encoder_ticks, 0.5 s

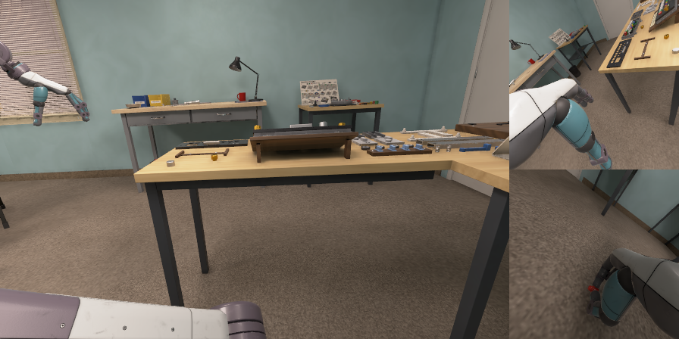R joints 103 17 -142 93 -156 82 -10, 517 -148 24, 4 -3 -100, 69 -72 5, 0, tips 24 43 133, 28 69 135, 8 55 81. L joints 102 123 -33 118 114 -66 9, 520 573 919, 0 0 -100, -100 0 0, 119, tips 22 14 152, 30 -130 154, 6 -130 154. Torso joints 68. Base. Camera 380 -550 969, 68 66 -31, 69 -73 -5
3223,2243,434,3110,271,2985,1932,0,24,43,133,28,69,135,8,55,81,3205,3450,1671,3395,3348,1298,2145,119,22,14,152,30,-130,154,6,-130,154,68,0,0,2048

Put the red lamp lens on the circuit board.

3338,2304,449,3310,313,3082,1931,0,25,46,131,28,65,133,8,56,79,3205,3450,1670,3396,3348,1299,2146,119,22,14,152,30,-130,154,6,-130,154,69,0,0,2048
